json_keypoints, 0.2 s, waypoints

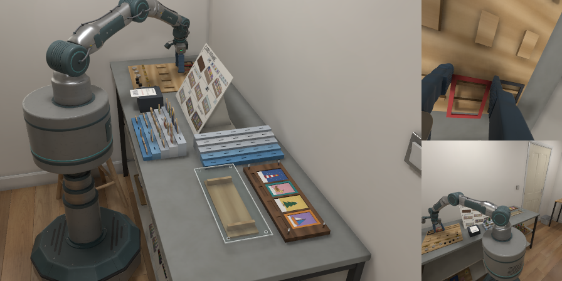R 512 609 42, -3 19 -98, -10 98 19, 71. Base. Camera 335 -1717 974, 13 84 -52, 99 -14 3
{"arm": {"points": [514.7, 586.2, 160.1, 516.2, 564.3, 33.7, 506.9, 652.8, 50.8]}, "base": [0.0, 0.0, 0.000]}

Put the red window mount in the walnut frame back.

{"arm": {"points": [514.2, 585.9, 172.8, 515.7, 565.0, 46.6, 506.6, 651.5, 63.2]}}
